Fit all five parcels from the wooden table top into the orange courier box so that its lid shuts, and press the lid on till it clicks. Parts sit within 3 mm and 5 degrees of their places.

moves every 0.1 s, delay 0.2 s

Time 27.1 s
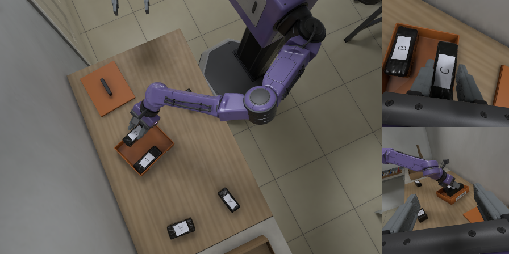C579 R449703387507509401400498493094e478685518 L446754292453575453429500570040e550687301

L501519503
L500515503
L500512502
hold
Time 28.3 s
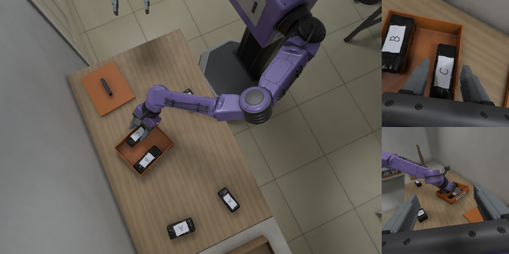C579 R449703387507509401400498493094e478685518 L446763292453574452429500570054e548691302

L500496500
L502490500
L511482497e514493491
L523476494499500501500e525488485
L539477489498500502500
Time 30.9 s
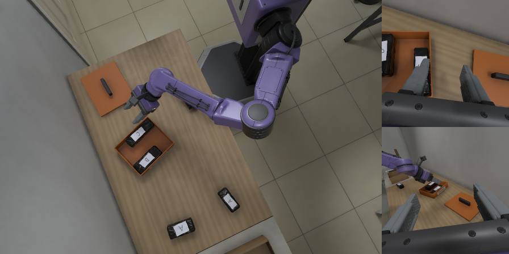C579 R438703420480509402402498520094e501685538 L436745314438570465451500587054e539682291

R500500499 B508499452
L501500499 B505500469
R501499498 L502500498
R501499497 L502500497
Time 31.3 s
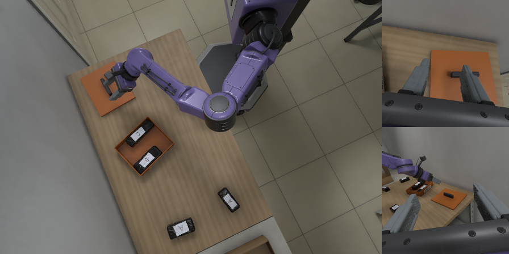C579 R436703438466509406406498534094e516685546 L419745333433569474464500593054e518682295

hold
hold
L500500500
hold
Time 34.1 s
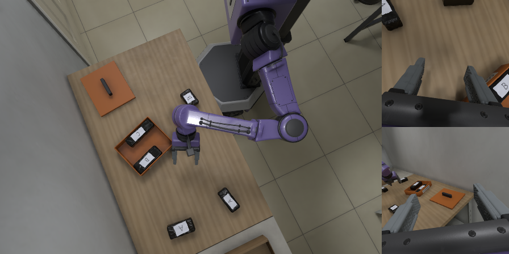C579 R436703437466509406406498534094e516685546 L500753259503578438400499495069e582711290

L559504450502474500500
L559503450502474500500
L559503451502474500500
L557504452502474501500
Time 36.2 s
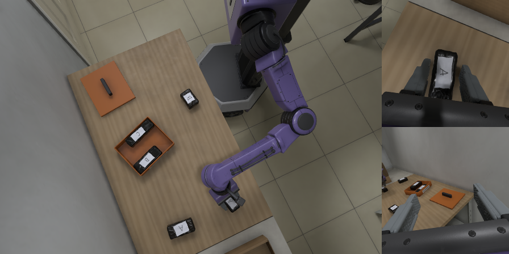C579 R436703437466509406406498534094e516685546 L539766225534582454420500440051e590719297

hold
L500500500500500500493
hold
hold
L500499500500500500493
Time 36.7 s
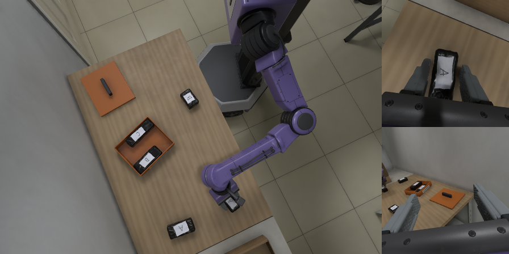C579 R436703437466509406406498534094e516685546 L539767225534582454420500440044e590719297

hold
hold
L500497500
L500492500500500500493
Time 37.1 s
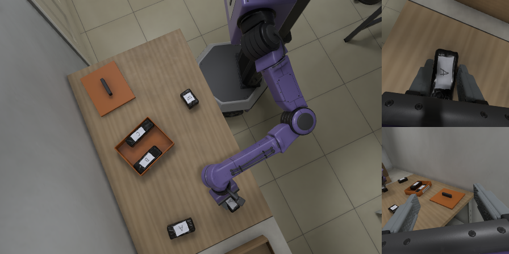C579 R436703437466509406406498534094e516685546 L539767225534582454420500440042e590719297

L494484503500500500504
L484474508
L469468515500499500500
L455464521500498500500
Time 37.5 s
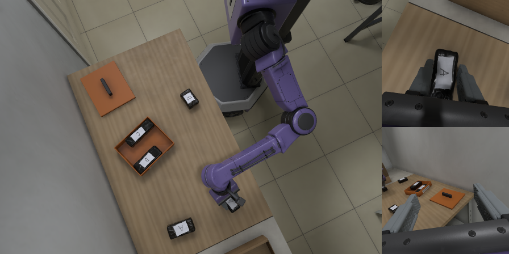C579 R437703437466509406406498534094e516685546 L538763226534582454420500440042e590717296

L444467526500497500500
L438473529500497500500
L436482530500497500500
L436490530501497500500
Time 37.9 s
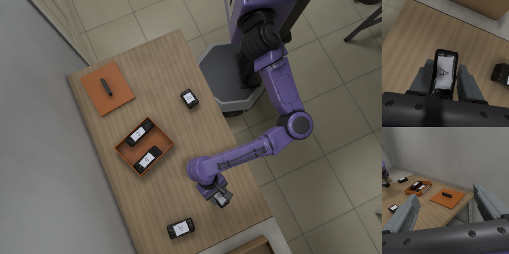C579 R436703437466509406406498534094e516685546 L522752233535582454421500438042e581710289

L436496530
L437498530500498500500
L437499530500498500500
L437499530500497500500
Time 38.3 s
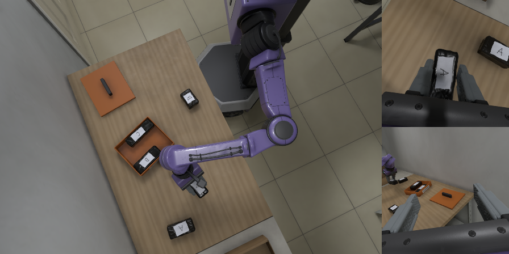C579 R436703437466509406406498534094e516685546 L502750242537582456423500436042e564701284

L436499529
L436500529500497501500
L435500530
L435501531500498501500
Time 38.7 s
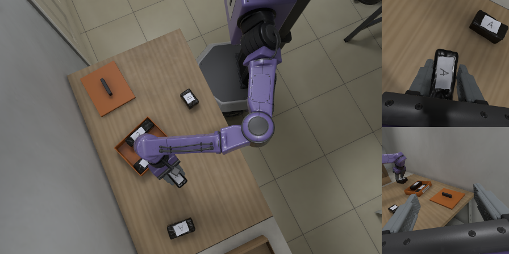C579 R436703437466509406406498534094e516685546 L483750251539581457425501434042e543689285

L435501531501498501500
L435501531501498501500
L435500530501498501500
L435500530500498501500
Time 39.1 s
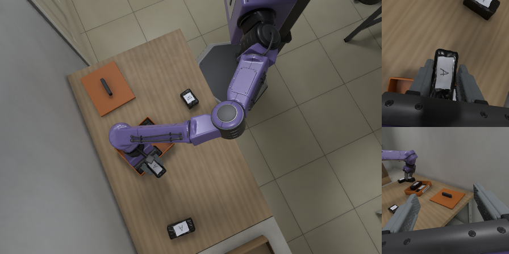C579 R436703437466509406406498534094e516685546 L463750260540582458427501432042e522686292

L441502528500498501500
L452506523500498501500
L467509516
L482511508
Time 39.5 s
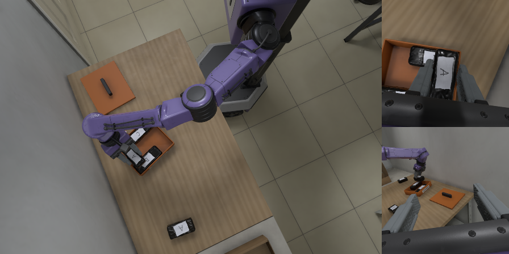C579 R436703437466509406406498534094e516685546 L444750269541582459429501430042e502689307

L493509503
L498506500
hold
L500501500
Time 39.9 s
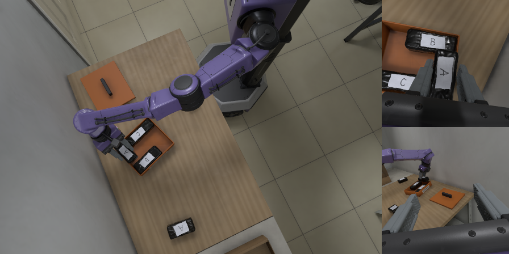C579 R436703437466509406406498534094e516685546 L439753272541582460429500429042e497693313

hold
hold
L501503500
L501507500
L500513500
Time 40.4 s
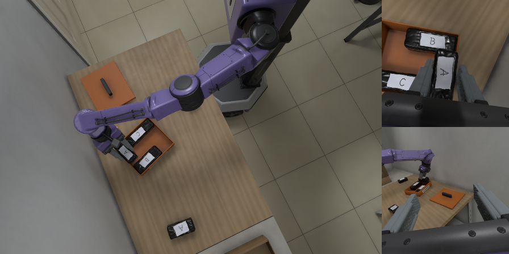C579 R436703437466509406406498534094e516685546 L439754272540582460429500429042e497693313

L500517500
L499519500
L499519501500501500500
L499516501
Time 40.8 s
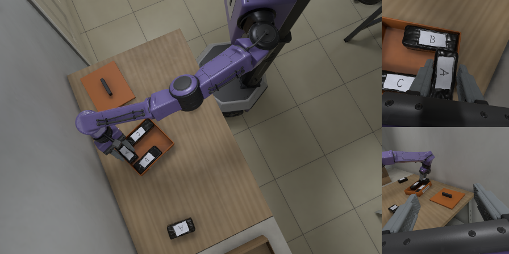C579 R436703437466509406406498534094e516685546 L439758272541582460429500429042e497696313

L499512501
hold
L499503500
hold
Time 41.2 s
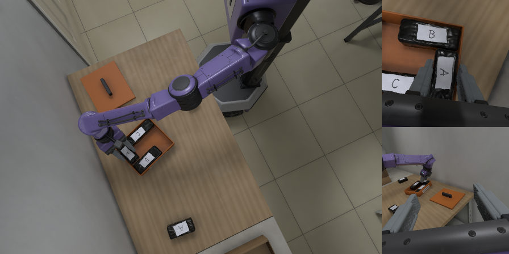C579 R436703437466509406406498534094e516685546 L439763272540582459429500430042e496699315

hold
hold
L500500500500500500537
hold
hold
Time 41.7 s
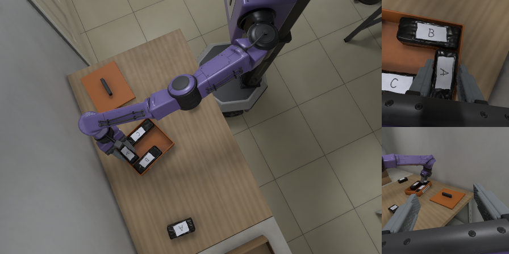C579 R436703437466509406406498534094e516685546 L439763272540582459429500430042e495699315

hold
L500499500
L500495500
L501490499
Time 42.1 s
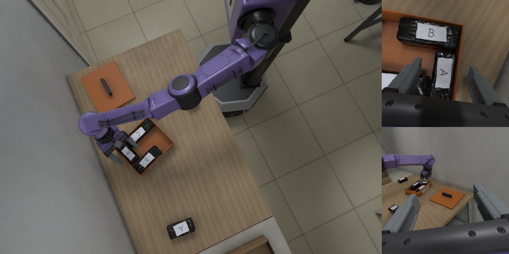C579 R436703437466509406406498534094e516685546 L439763272540582459429500430079e495699315

L505484494499504500500
L509479487499509499500
L516479478499516499500
L521482471499521499500
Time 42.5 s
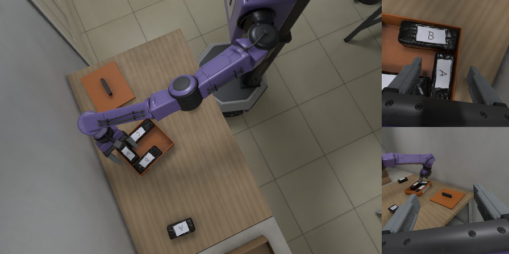C579 R436703438466509406406498534094e516685546 L439759270539582457426500432079e498695312

L524489467498525499500
L525494466498526499500
L525498466498526499500
L525499466498526499500
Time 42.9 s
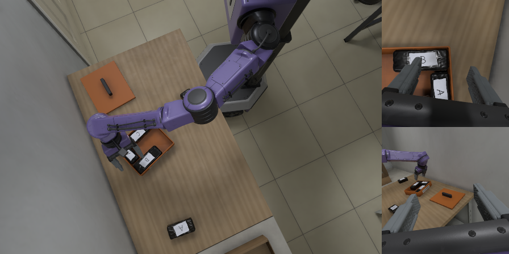C579 R437703437466509406406498534094e515685546 L446755261528580448412500452079e511689299

L525499466498526499500
L525500466498527499500
L524500467498527499500
L524500467498527500500
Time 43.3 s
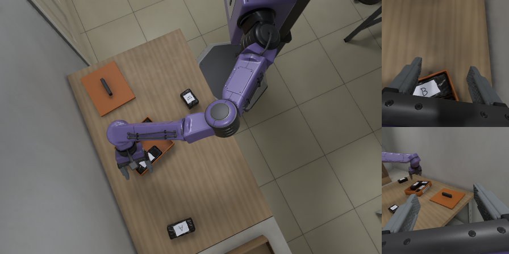C579 R436703437466509406406498534094e515685546 L454754250513579440402500479079e527688289

L523499467498526500500
L524499468497526500500
L524499468497526500500
L524500468497526501500
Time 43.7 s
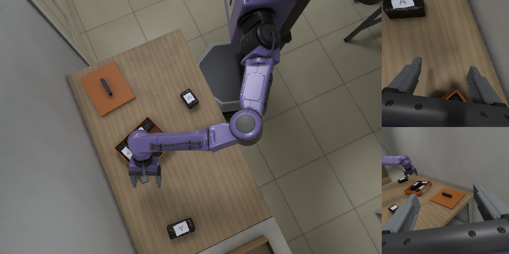C579 R436703437466509406406498534094e516685546 L461754240495578437400500508079e545692284

L524500468498526501500
L524500468498527501500e549520503
L524499468498527501500
L525499468497527501500
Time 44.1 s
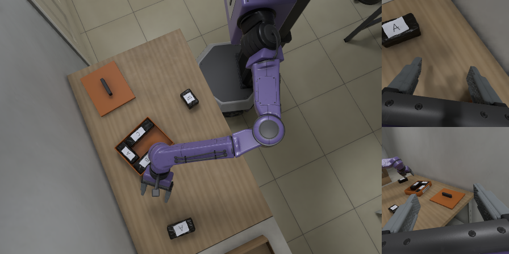C579 R436703437466509406406498534094e516685546 L469754230477576439407500536079e562699284

L525499469497526502500
L524499470498526502500
L524499470498526502500
L525499470498527502500
